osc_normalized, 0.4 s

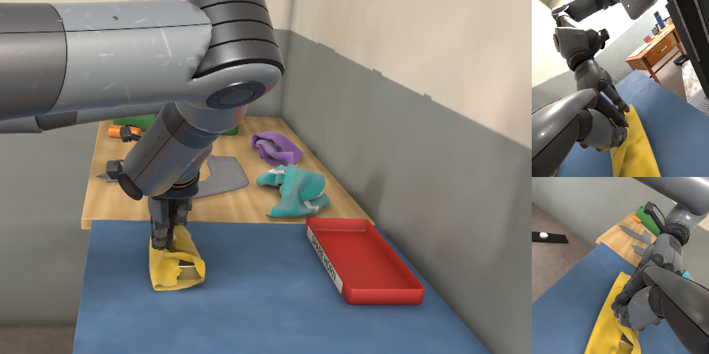R 444 205 55, 0 1 -100, 25 97 1, 0, tips 17 46 121, 24 53 125, 6 49 123, -14 43 56. L 470 275 57, -6 -28 -96, 17 94 -29, 0, tips 17 -48 121, 25 -60 127, 6 -39 118, -14 -43 57. Camera 183 -753 494, 39 87 -30, 92 -38 10

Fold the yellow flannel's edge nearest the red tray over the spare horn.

[0.046, -0.008, -0.051, 0.000, 0.000, 0.000, 1.00, 0.000, 0.000, 0.000, 0.000, 0.000, 0.000, 0.000, 0.000, 0.000, 0.000, 0.000, 0.000, 0.034, -0.007, -0.050, 0.000, 0.000, 0.000, 1.00, 0.000, 0.000, 0.000, 0.000, 0.000, 0.000, 0.000, 0.000, 0.000, 0.000, 0.000, 0.000]
